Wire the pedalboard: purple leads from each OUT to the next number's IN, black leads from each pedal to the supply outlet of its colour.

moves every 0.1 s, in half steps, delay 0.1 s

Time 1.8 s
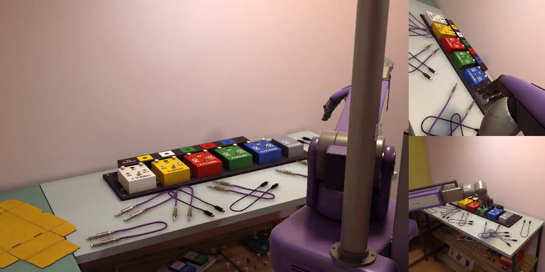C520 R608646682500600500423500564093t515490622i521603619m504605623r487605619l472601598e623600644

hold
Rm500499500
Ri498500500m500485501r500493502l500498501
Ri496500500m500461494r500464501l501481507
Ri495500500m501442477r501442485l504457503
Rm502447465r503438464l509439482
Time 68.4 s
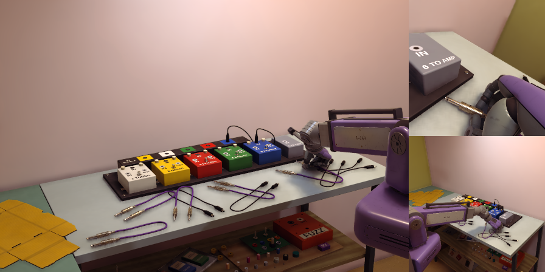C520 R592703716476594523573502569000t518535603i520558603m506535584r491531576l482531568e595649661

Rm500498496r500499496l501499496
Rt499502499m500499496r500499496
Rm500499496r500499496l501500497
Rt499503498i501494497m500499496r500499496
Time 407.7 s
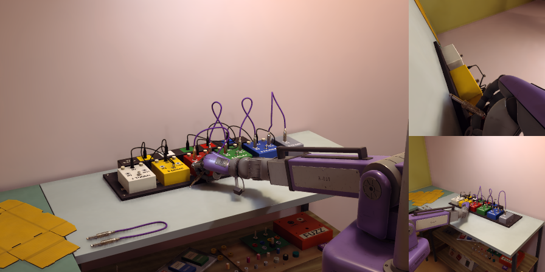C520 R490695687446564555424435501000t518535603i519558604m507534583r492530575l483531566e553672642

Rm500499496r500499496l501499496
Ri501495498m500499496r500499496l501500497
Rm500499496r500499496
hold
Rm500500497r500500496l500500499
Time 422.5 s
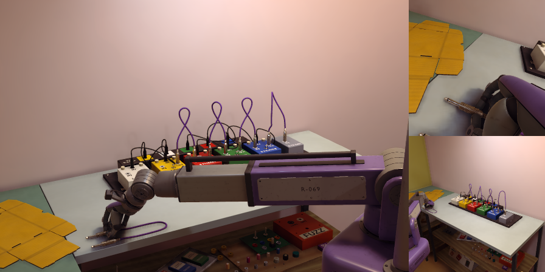C520 R424703599466591476458508590000t518536604i521558603m507533577r492529571l484530561e480654581

R502480502t501511493i500488492m500499496r500499496l500500498
R504478501t501507495i498494497m500499496r500499496l500500498
R505472503i499495498m500500496r500500496l500500498
R509464506502498500500r500500496l501501498
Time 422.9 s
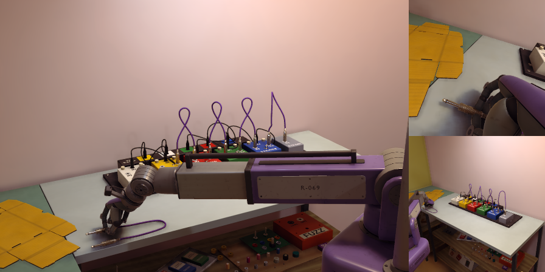C520 R424700599466591476458508590000t517536604i521556602m507532573r492528567l483530559e480651582

R520462519507496495500m500501498
R534466531512492490500
R544474541518490487500
R548480544520490486500m500500499r500501498
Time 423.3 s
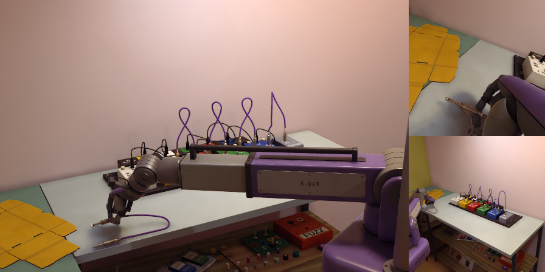C520 R429693604471594481454504589000t518537604i519558603m507533570r492528565l484531557e483645583

R551482546522490484500
R551482548522488484500
R553482545522488484500
R552484544522488484500i502492495
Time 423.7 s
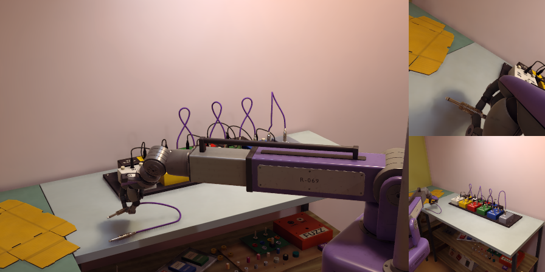C520 R440690614484599495447496584000t518537604i519558603m507533570r492529565l484531557e490641588

R552484544522490484500t501509494i502490494
R554486543522490484500t500506496i501493496r499500498
R554486541522488484500t501508495i502491495
R556488541519488482500t501510494i502490494
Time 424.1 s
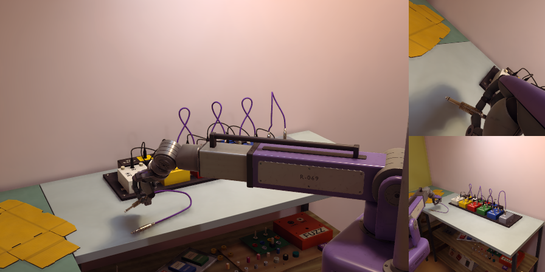C520 R451687623495599509439490579000t518537604i519557603m507533570r492529564l483531556e497640591

R558488541519490482500t501506496i501493496r500500498
R560488538522490484500
R561490536522488484500
R561490534522488484500t501507495l500500501
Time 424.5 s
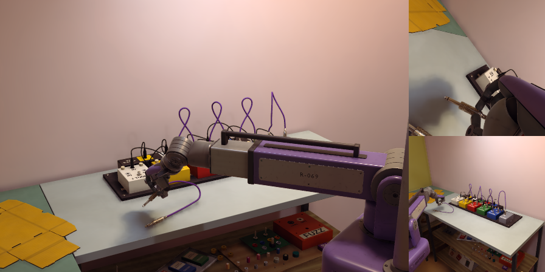C520 R461685631504598521433487573000t518537604i519557603m507533570r492529564l483531556e503639593

R561492532522490484500
R561492534522490484500
R559490536522488484500
R556488539522488484500
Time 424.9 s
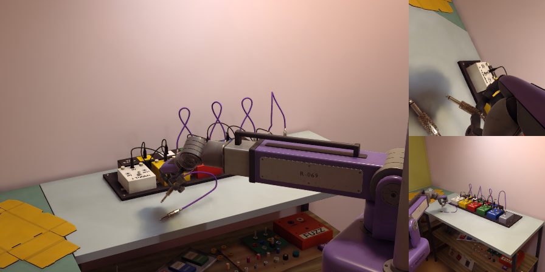C520 R475683639513592537425484564000t518537604i519557603m507533570r492529564l483531557e515640595

R546484545522490484500
R535482549522490484500
R517478552522488484500
R501476553522488484500t500508494
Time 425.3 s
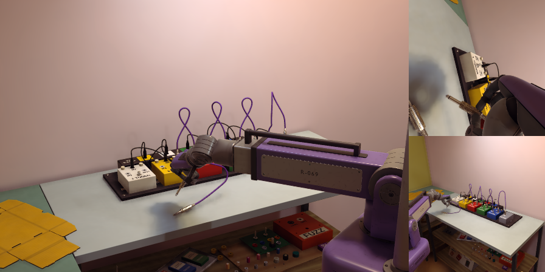C520 R482680648518585550419484557000t518537604i519557603m507533570r492529564l483531557e519640597

R483474552522488484500t501509493i502491495
R472474550522490484500t501511492i502490494
R464472547522490484500t501513491i502488492
R459472546520488484500t501514490i501487491
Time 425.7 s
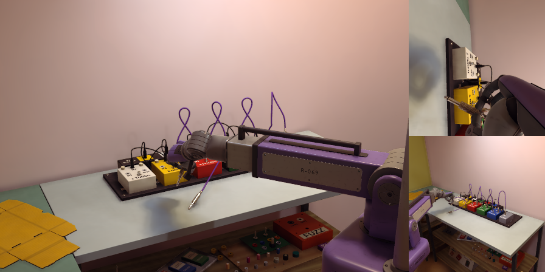C520 R478675659523574563413486548000t518537604i521557603m507533570r492529564l483531557e515639603

R457470546522488484500t501516489i501486490
R460470548522488486500
R462470547522488486500t502518488i502485490
R464470549522488486500
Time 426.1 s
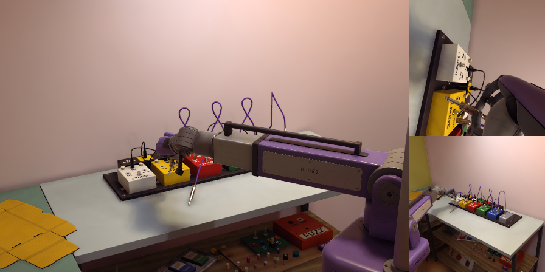C520 R469669669525561575408490539000t518537604i520556602m507533570r492529564l483531557e506638609

R466474551522488484500
R469480552522488484500
R471494552522488484500
R472508548520490486500
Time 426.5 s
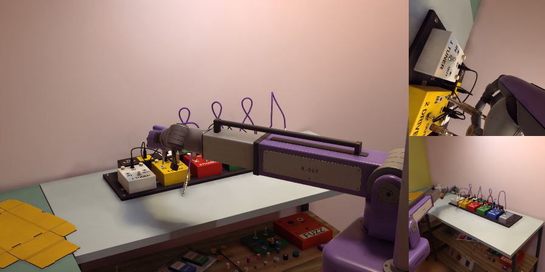C520 R461664681524545586404496529000t518537605i520556603m507533570r492529564l483531557e498639618

R477514541516490489500t502516488i502487492l501500500
R481514532513492492500t502512492i502491495
R491508518507496495500t501509494i501494497
R499502506504498497500
